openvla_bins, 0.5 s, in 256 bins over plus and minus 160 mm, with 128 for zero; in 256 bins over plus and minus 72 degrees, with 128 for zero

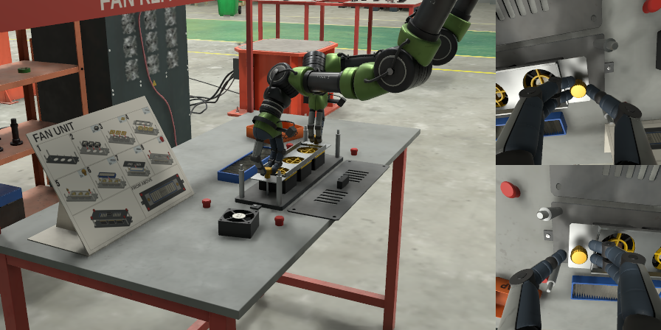R 216 -91 1992, 1 95 32, -30 31 -90, 33, tips 0 -26 145, 12 23 147, -12 25 146. L 53 9 1704, 1 94 34, -67 26 -70, 15, tips 0 18 144, 12 -13 145, -12 -14 145. Base. Camera 647, -1 -95 -32

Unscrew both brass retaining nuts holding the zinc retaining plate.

128 128 128 130 220 159 69 128 128 128 128 129 128 128 128 128 129 128 128 127 35 96 1 128 128 128 128 128 128 128 129 127 128 128 128
